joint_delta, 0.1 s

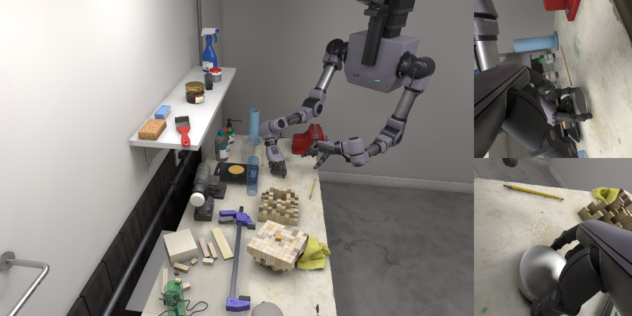R joints 36 -6 59 29 -80 -68, 604 -113 14, 0 0 -100, 35 94 0, 54, tips 16 1 124, 25 95 126, 5 45 63, -12 43 56, -28 40 51. L joints 5 -4 88 -120 64 40, 521 9 102, 79 -30 -53, 30 95 -9, 66, tips 15 8 124, 25 -101 126, 5 -43 74, -11 -40 66, -27 -38 59. Torso joints 702. Base. Camera 1697 774 941, -58 -63 -52, -74 67 1

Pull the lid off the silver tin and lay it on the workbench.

R497499504497499501487t500499500i500501500r500500500l500500500 L500500501500501501501t500500500i500499500m500499499r500500500l501500499 B500500500
